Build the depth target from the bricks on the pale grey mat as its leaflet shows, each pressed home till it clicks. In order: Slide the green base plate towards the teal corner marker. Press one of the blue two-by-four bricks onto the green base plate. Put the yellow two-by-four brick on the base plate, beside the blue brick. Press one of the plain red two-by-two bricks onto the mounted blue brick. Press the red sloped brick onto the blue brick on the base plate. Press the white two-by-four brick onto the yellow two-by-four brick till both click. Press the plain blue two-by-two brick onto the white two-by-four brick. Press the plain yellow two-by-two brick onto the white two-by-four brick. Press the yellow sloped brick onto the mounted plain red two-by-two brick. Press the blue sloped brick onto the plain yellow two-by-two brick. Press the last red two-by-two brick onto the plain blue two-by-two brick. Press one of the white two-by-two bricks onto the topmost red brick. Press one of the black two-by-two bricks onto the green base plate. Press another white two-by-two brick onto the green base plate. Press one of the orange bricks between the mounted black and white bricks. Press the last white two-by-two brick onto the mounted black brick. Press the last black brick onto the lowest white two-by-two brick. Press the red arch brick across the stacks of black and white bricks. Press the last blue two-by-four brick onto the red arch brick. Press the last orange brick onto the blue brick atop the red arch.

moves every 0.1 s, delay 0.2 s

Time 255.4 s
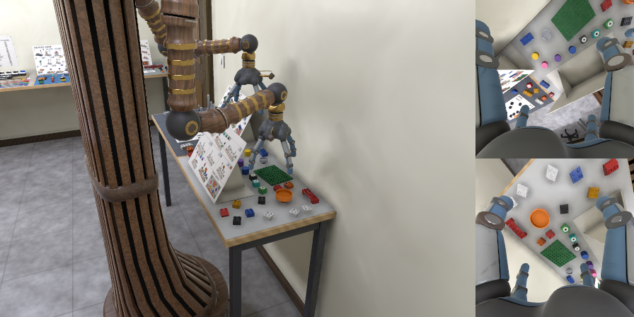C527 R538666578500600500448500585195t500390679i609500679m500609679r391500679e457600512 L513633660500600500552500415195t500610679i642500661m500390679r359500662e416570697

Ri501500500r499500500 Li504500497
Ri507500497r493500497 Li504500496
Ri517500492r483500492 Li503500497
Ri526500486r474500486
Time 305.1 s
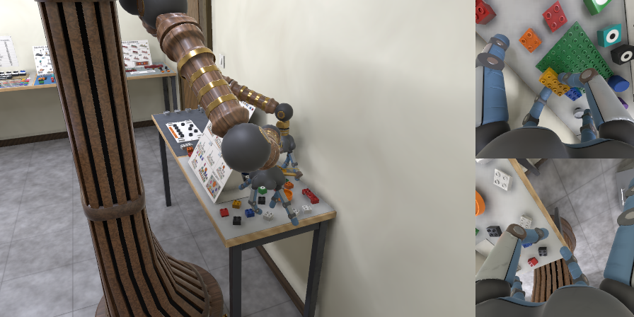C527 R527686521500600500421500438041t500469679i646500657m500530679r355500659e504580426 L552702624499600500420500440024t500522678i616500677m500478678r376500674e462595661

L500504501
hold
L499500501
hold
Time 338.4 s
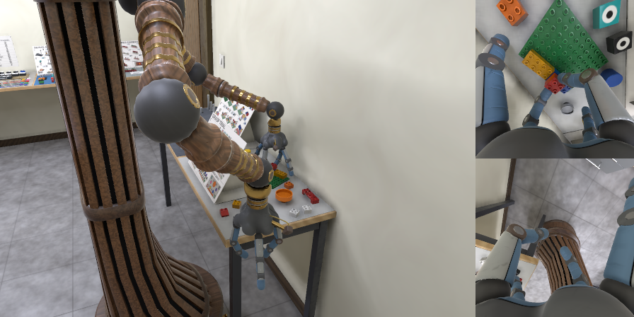C527 R514686460500600500400500494041t500469679i646500657m500530679r355500659e470548393 L544703635501600501427501432024t500521678i616500677m498478677r385500677e450598667

L499506501
L498509501
L498510501
L498510501
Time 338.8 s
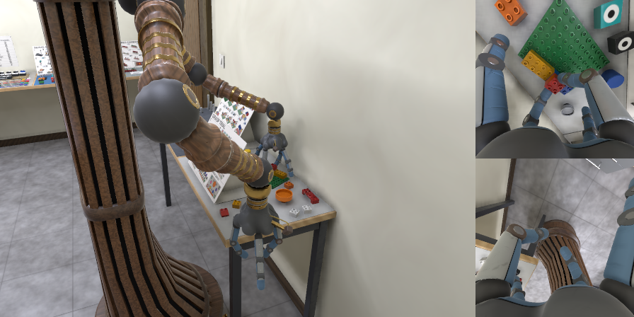C527 R514686460500600500400500494041t500469679i646500657m500530679r355500659e470548393 L544704635501600501427501432024t500521677i616500677m498478677r385500677e451598667

hold
hold
R503499494500503500500 L499507501
R506499485500506500500e503489497 L499504500t500477486m501533479
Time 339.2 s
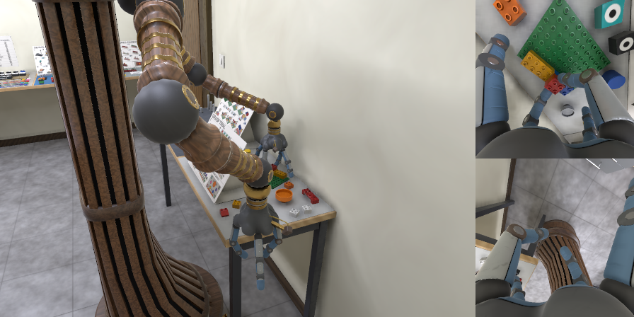C527 R514686460500600500400500494041t500469679i646500657m500530679r355500659e470549394 L544704635501600501427501432024t500521677i616500677m498478677r385500677e451599666

R509499476500509500500e508482496 L498502500t500492496m501512494
R512499469500511500500e510479496 L498501500t500501500m500500501
R515499461500514500500e502481495 Lt500501500m500499500
R517498455500516499500e496486496 Lt500501500m500499500
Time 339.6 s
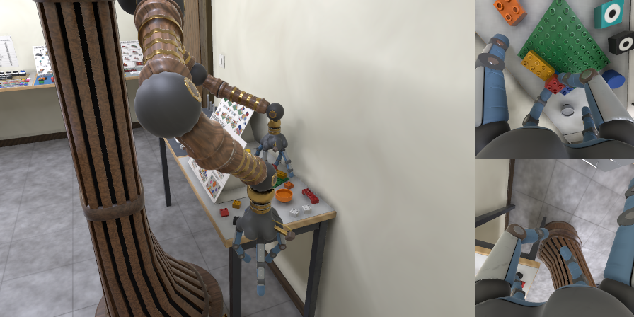C527 R518686452499600500400499505041t500469679i646500657m500530679r355500659e472542392 L544704635501600501427501432026t500522678i616500677m498477677r385500677e451599667

R517498452500517499500e494488496 Lt500502499m500499499
R518499453500517500500e497493498 L498498501t500503499i502500499m500498499r498500499
R517499457500516500500 L499490501t500504499m500498499
R515499462499514499500 L499482499t500502500e501495507
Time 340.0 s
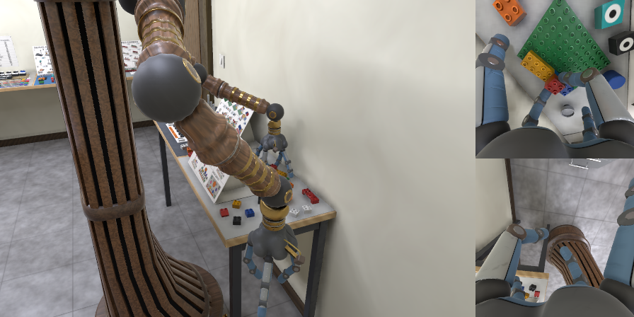C527 R526686431500600501405500530041t500469679i646500657m500530679r355500659e470537390 L544704635501600501427501432031t500525677i616500677m498475678r385500677e450599667

R512499469499511499500 L498478487499499499500t500501501i510500495m501498501r489500495e500497505
R509499476500508500500 L497478473498497499500t500501501i517500490m501498501r484500491e499501499
R506499483500506500500 L495486457497495498500t500502501i517500490m501498501r483500490e500508489
R503499489499504500500 L495495446496494497500t500502501i516500489m501498501r484500489e500513480
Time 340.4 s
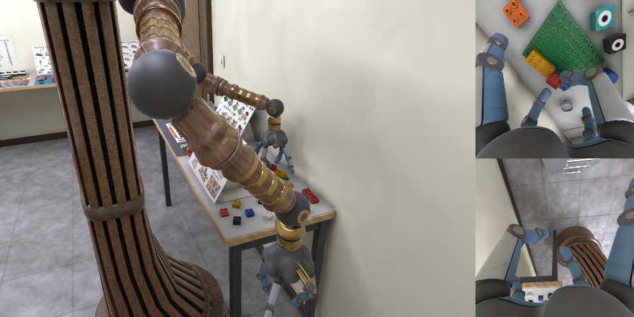C527 R533686416500600501412500548041t500469679i646500657m500530679r355500659e469536390 L544696631502600500428502431035t500528678i622500675m498473677r378500674e449598668

R501499494 L494499441496493497500i513500490r488500492e500515476
L494499440497493496500i510500492r491500493e501514475
L495499441497494496500r493500495e501514474
L494498442496494496500i503500497e500513472
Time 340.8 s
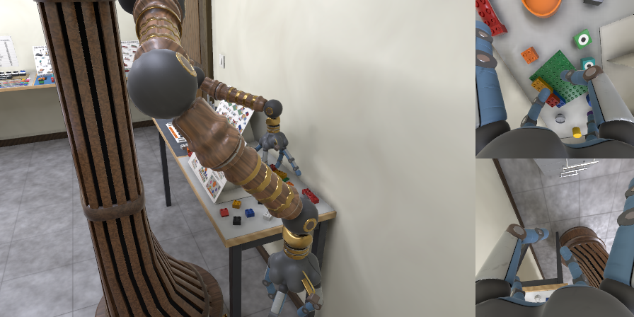C527 R534686411499600500415499553041t500469679i646500657m500530679r355500659e470536390 L542694607506600495435501424039t500530679i641500662m499471678r360500662e448604659

L490499442496492496500i501500499e497514471
R498499501 L486500442497489496500e494515469
L479502444498485496500e487518467
L473503448498482496500e480519465
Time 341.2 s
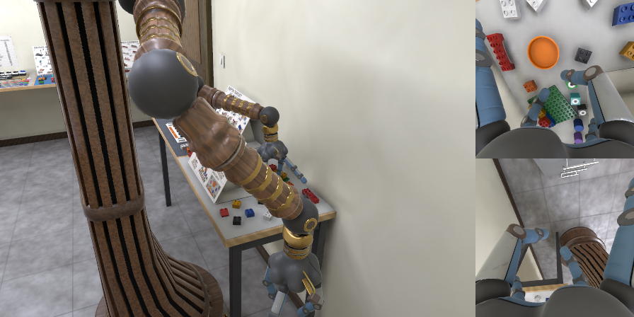C527 R534686411499600500415500552041t500469679i646500657m500530679r355500659e470536390 L539694580512599492445500416040t500530679i645500658m500471678r354500658e447611646

L472504453499482496500e479517465
L474504458499483497500e482514467
L478504465499486498500
L483502473500490498500
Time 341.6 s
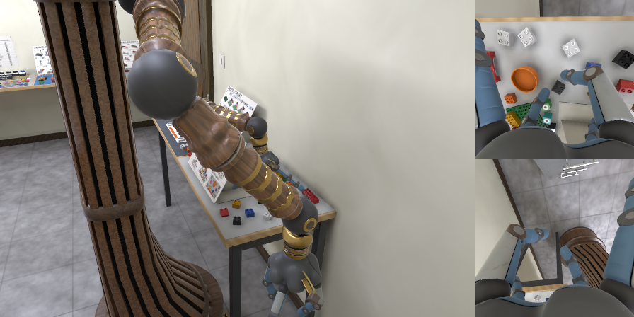C527 R534686411500600500415500552041t500469679i646500657m500530679r355500659e470536390 L529695558519598494469500405040t500530679i646500658m500471678r354500658e438618631

L488501482500493498500
L492501489500495499500
L495500495
hold
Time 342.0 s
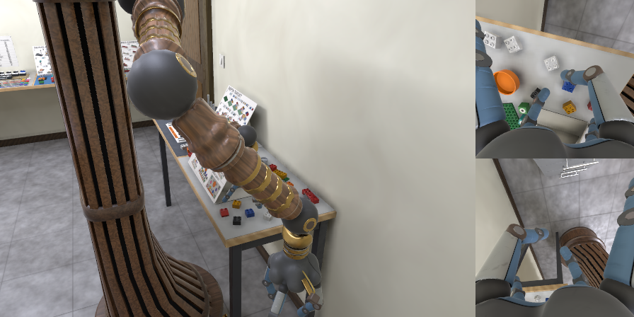C527 R534686411500600500415500552041t500469679i646500657m500530679r355500659e470536390 L523696547522598497485500401040t500530679i646500658m500471678r354500658e434621623

hold
hold
L499508502
L499515503e502499501
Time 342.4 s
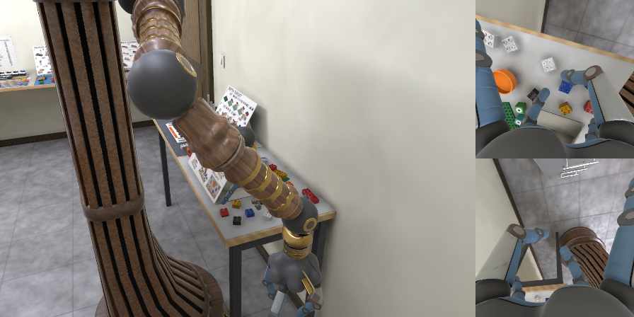C527 R534686411500600500415500552041t500469679i646500657m500530679r355500659e470536390 L522697546522598497485500401040t500530679i646500658m500471678r354500658e434621623

L499514503e502499501
L499510502e502499500
L498507501e502500499
L498503500r498500498e502500499
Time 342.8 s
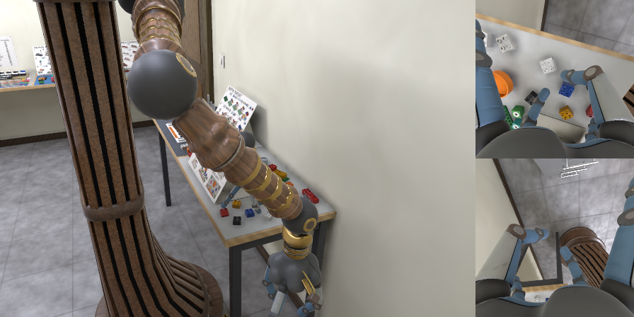C527 R534686411500600500415500552041t500469679i646500657m500530679r355500659e470536390 L522703547522598497485500401040t500530679i646500658m500471678r354500658e434621623

L499501497e503499498
L499501494e505499497
L499500489r501500501e508498496
L500499485e512497494
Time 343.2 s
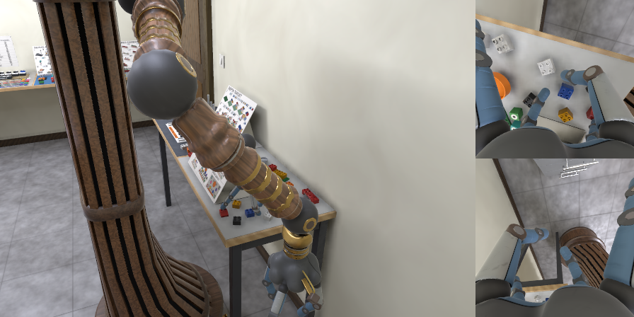C527 R534686411500600500415500552041t500469679i646500657m500530679r355500659e470536390 L522704545521598497485500401040t500530679i646500658m500471678r352500655e436620622

L500500481r503501503e515496492
L500500478r502501502e518495491
L501499477r502501502e519494490
L501499478499500498500r501501501e517494489
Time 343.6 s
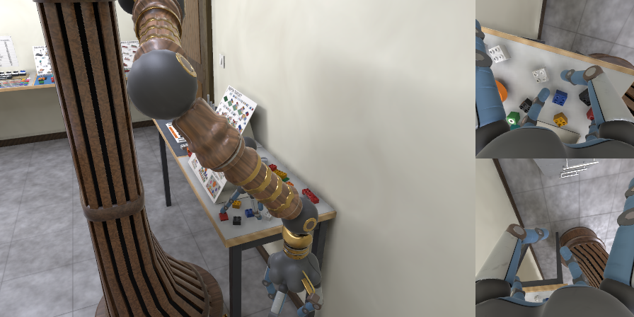C527 R534686411499600500415500552041t500469679i646500657m500530679r355500659e470536390 L523704537521598497485501401040t500530679i646500658m500471678r352500655e443619619

L500499482e513495491
L499500487
L502500490
L504500491
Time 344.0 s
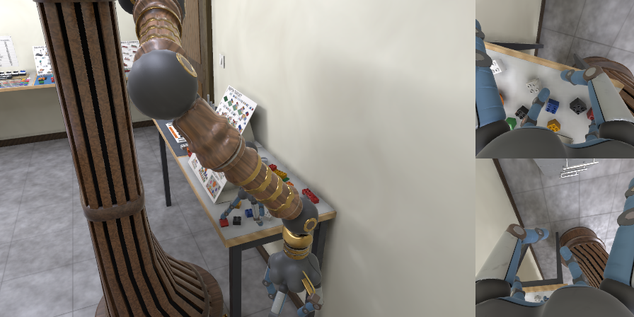C527 R534686411499600500415500552041t500469679i646500657m500530679r355500659e470536390 L523704529521598497485501401040t500530679i646500658m500471678r351500655e449616615

L505499491r502500502
L505499491r503500502
L503500493r503500502
L503499495r505501503
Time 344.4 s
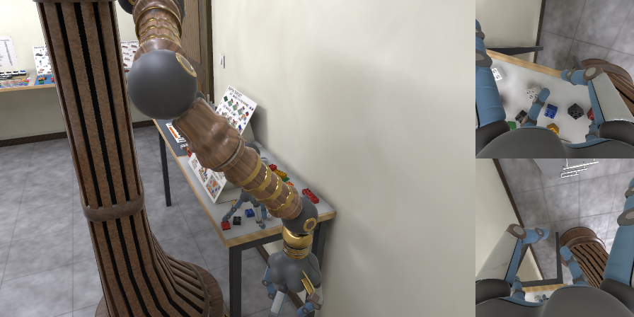C527 R534686411499600500415500552041t500469679i646500657m500530679r355500659e470536390 L526704524521598497485500401040t500530679i646500658m500471678r351500655e454614612

L506499495r506501504
L509500495r506501504
L509500496r506500505
L510500499
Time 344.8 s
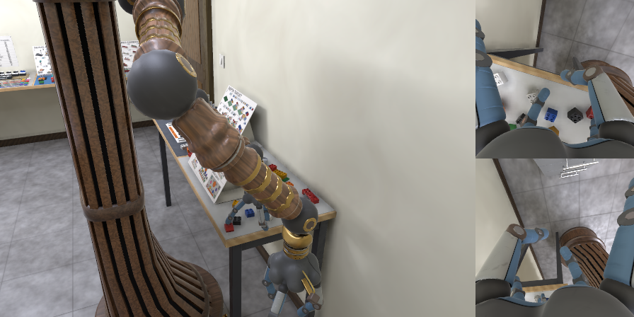C527 R534686411500600500415500552041t500469679i646500657m500530679r355500659e470536390 L529703522521598497485500401040t500530679i646500658m500471678r356500658e458612609

L514500500
L517500501e515491495
L515500500r503500503
L511500501
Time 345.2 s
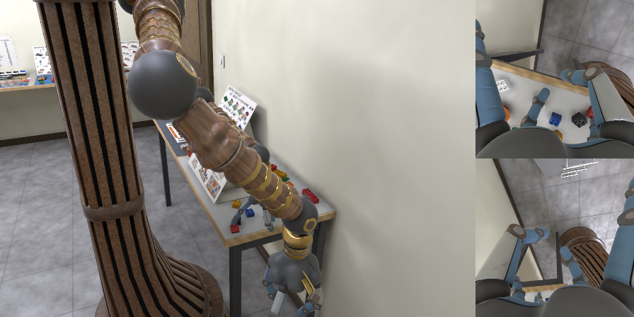C527 R534686411500600500415500552041t500469679i646500657m500530679r355500659e470536390 L535703521521598497485500401040t500530679i646500658m500471678r356501658e463609607

L507500502r503499503
L505500503r505499504
L503500504r505499505
L503500504
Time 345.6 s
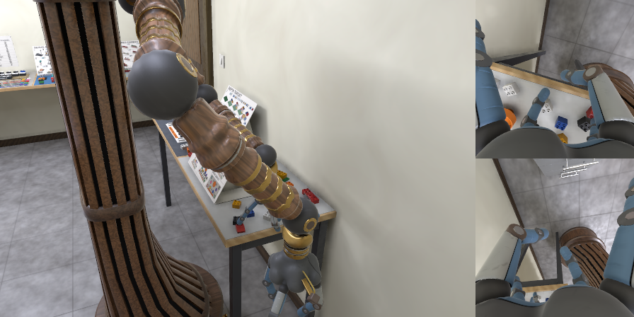C527 R534686411500600500415500552041t500469679i646500657m500530679r355500659e470536390 L539704521521598497485500401040t500530679i646500658m500471678r354500657e466607606

Lr505499505
Lr503499503
hold
hold
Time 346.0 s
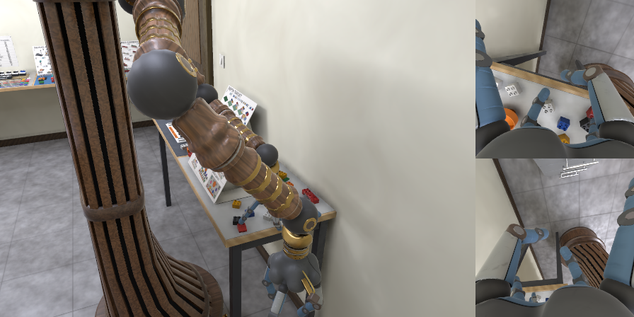C527 R534686411500600500415500552041t500469679i646500657m500530679r355500659e470536390 L540703522521598497486500401040t500530679i646500658m500471678r354500658e466607606

L498492501r502499502
L496484501500502499500r501499501
L488486501500509500500
L481491503501517502500r499500499e498501513
L474496504502523504500r499501499e500500514
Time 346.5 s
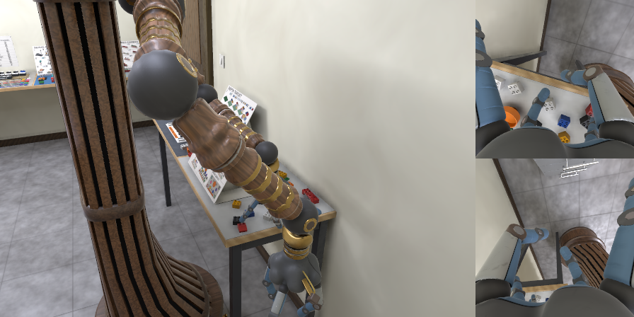C527 R534686411499600500415500552041t500469679i646500657m500530679r355500659e470536390 L539699522521598496482500402040t500530679i646500658m500471678r356499659e464608609

L471499504502527505500e500500513
L469502503503529506500r498500498e501499510
L469502504504529506500e504497508
L469503504504528505500e506495507
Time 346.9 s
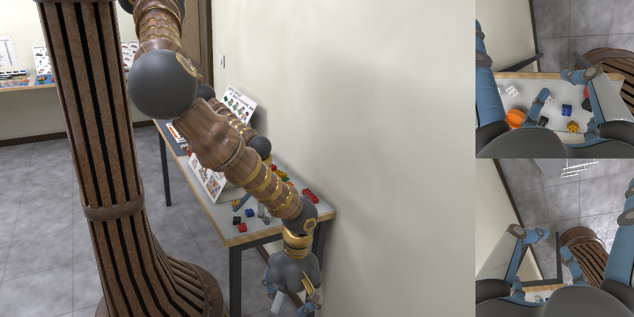C527 R534686411500600500415500552041t500469679i646500657m500530679r355500659e470536390 L528698523514599492448500415040t500530679i646500658m500471678r356500660e463609616

L469503503504528504500r497500497e508494505
L471503503505526504500
L474502503505523504500
L479502503504519503500
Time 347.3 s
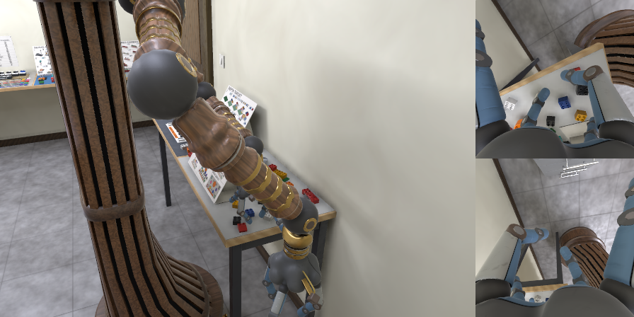C527 R534686411499600500415500552041t500469679i646500657m500530679r355500659e470536390 L514700525505600495416501445040t500530679i646500658m500471678r356500660e464608620

L483501502503515502500
L487500501502511501500
L491500501501507501500
hold
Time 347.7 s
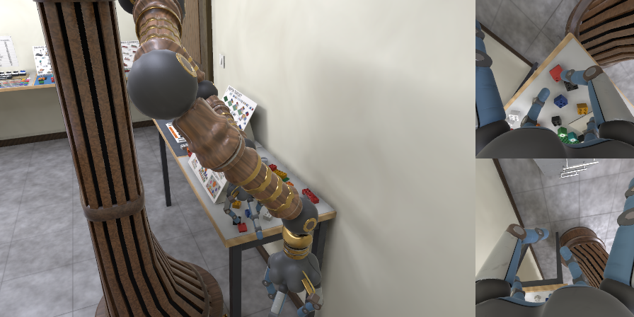C527 R534686411499600500415500552041t500469679i646500657m500530679r355500659e470536390 L505701526501600500404501472040t500530679i646500658m500471678r357500660e466607620

hold
hold
L500507500500501500500e506497495
L501514499
